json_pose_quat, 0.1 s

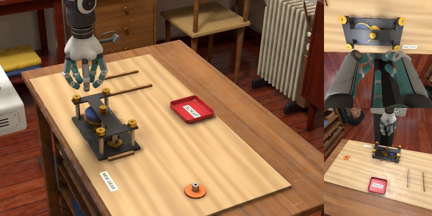R 390 93 983, 0 0 -100, -81 -59 0, 38, tips 0 -27 147, 26 -8 147, 16 22 146, -16 22 147, -26 -8 147. Base. Camera -65 -1211 1748, 40 75 -53, 88 -47 1
{"arm": {"position": [0.390, 0.093, 0.983], "rotation": [0.002, 0.892, -0.452, 0.000], "gripper": 0.038, "thumb": [0.000, -0.027, 0.147], "index": [0.026, -0.008, 0.147], "middle": [0.016, 0.022, 0.146], "ring": [-0.016, 0.022, 0.147], "little": [-0.026, -0.008, 0.147]}, "base": [0.000, 0.000, 0.000]}

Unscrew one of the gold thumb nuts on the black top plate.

{"arm": {"rotation": [0.002, 0.892, -0.452, 0.001], "index": [0.026, -0.009, 0.147], "middle": [0.015, 0.022, 0.147], "little": [-0.026, -0.009, 0.147]}, "base": [0.015, 0.027, -0.010]}
